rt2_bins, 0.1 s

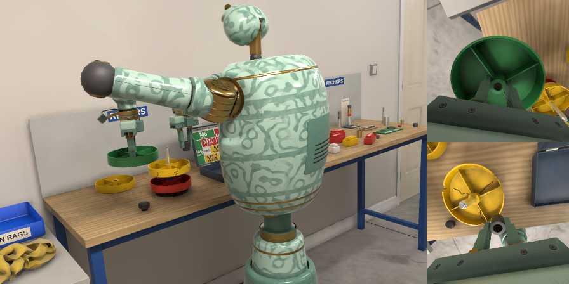R 421 -51 195, 0 0 -100, -25 -97 0, 29. L 398 255 230, 0 0 -100, 66 -75 0, 31. Base. Camera -600 1148 532, 58 -79 -21, -81 -58 -8

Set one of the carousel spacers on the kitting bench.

0 115 120 114 128 128 128 255 128 128 128 128 128 128 255 128 128 128
